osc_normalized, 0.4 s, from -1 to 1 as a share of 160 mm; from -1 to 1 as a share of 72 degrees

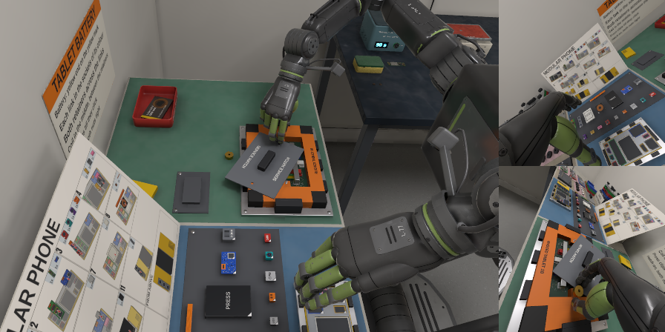R 425 -213 42, 0 0 -100, 45 89 0, 26, tips 16 26 124, 24 67 126, 7 67 125, -10 40 66, -21 39 60. L 409 295 248, 0 0 -100, -100 0 0, 96, tips 15 12 123, 21 -106 124, 4 -106 125, -13 -107 122, -28 -104 102. Base. Camera 575 534 710, -7 -68 -73, -100 3 7

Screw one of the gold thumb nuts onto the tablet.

[-0.003, 0.002, 0.001, 0.002, 0.004, -0.392, 0.46, 0.000, 0.000, 0.000, 0.000, 0.000, 0.000, 0.000, 0.000, 0.000, 0.000, 0.000, 0.000, 0.000, 0.000, 0.000, 0.000, 0.002, -0.001, 0.000, 0.000, 0.000, -1.00, 0.000, 0.000, 0.000, 0.000, 0.000, 0.000, 0.000, 0.000, 0.000, 0.000, 0.000, 0.000, 0.000, 0.000, 0.000, 0.000, 0.000, 0.000]
